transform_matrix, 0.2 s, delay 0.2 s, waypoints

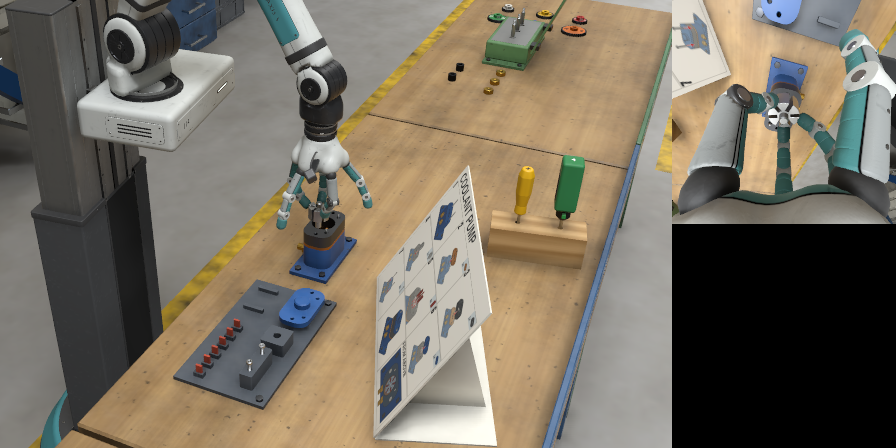R 458 -109 154, 0 -1 -100, -68 73 0, 34, tips 0 -24 146, 89 -29 145, 15 21 146, -16 21 147, -89 -29 145. Base. Camera 853 -1444 1020, -22 81 -55, 96 28 3
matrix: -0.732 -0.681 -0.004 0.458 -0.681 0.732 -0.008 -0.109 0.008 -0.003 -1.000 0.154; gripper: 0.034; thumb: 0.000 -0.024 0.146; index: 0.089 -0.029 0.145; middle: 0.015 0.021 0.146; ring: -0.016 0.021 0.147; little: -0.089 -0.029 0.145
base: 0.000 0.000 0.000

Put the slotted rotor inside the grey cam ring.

matrix: -0.637 -0.771 -0.002 0.460 -0.771 0.637 0.000 -0.062 0.002 0.001 -1.000 0.134; gripper: 0.020; thumb: 0.000 -0.008 0.137; middle: 0.006 0.009 0.139; ring: -0.006 0.007 0.139
base: 0.000 -0.001 0.000
